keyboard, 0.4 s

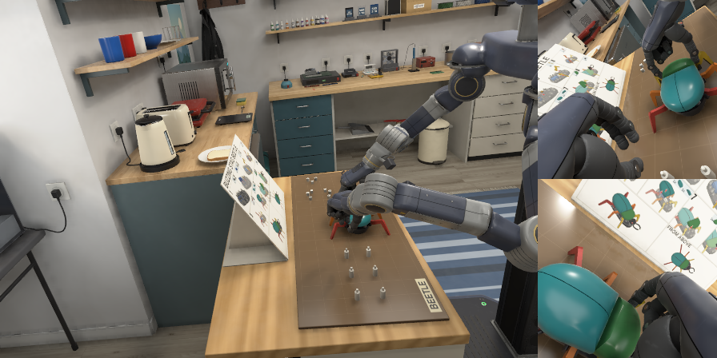R 205 600 1037, -2 100 0, -100 -2 4, 43, tips 15 8 124, 15 87 125, 6 45 62, -10 43 56, -22 42 51. L 145 538 825, -9 97 25, 30 26 -92, 16, tips 15 -31 124, 23 -62 125, 6 -62 125, -10 -40 66, -21 -39 60. Base. Camera 1480, -5 42 91, 99 12 0

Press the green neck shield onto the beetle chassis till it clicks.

R> r3 w1 x15 thumb 0 -4 2 index 0 5 3
